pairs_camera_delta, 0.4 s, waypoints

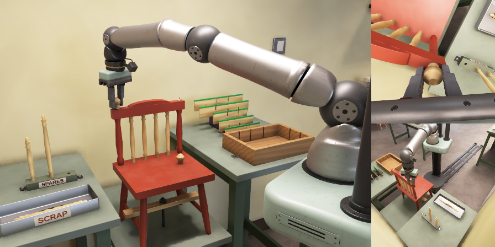R -243 -71 1225, -5 93 36, -58 26 -77, 28. Base. Camera 585, -1 -95 -30

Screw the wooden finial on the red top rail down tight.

position x=+0 y=+0 z=-1 rotation rx=-4.0 ry=+47.6 rz=+18.5 grip=-6 | base forward=+0 left=+0 turn_left=+0.0
